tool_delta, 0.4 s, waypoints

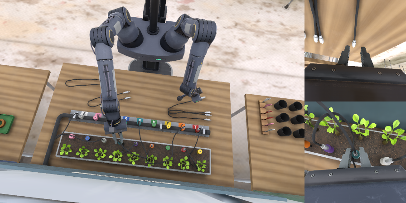R -132 1004 146, 11 78 -62, -98 0 -18, 20. L 354 1095 451, 52 84 15, -28 0 96, 27. Base. Camera 1957, 4 94 35, 100 -5 0

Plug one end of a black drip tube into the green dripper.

R505500497500500500480 L500500500 B500500500
